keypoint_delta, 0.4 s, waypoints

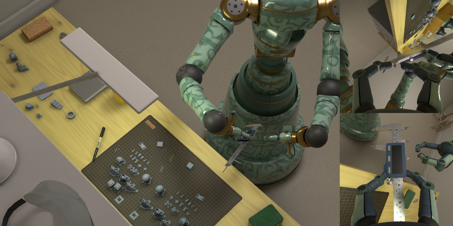R 181 1483 811, 57 82 11, 81 -53 -26, 24, tips 0 -18 95, 0 18 97. L 250 1499 824, -80 53 28, -60 -69 -40, 12, tips 0 12 84, 0 -11 84. Camera 1629, -3 85 52, 100 4 0

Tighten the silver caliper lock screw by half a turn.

R500500500512491496488507504t500528483i500461473 L472485498504505499498497498t500500500i500500500
